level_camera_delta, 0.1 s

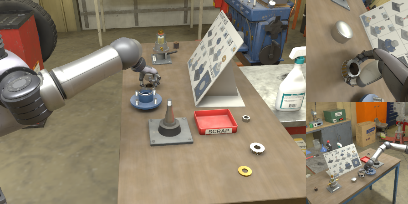R -33 601 1121, 0 100 0, 86 0 51, 45, tips 12 11 104, 20 69 105, 5 69 105, -8 34 52. Base. Camera 619, -1 52 85, 100 3 0

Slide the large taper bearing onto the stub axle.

R500500500500500500485t501517497i499490499m500490498r500500497 B500500500
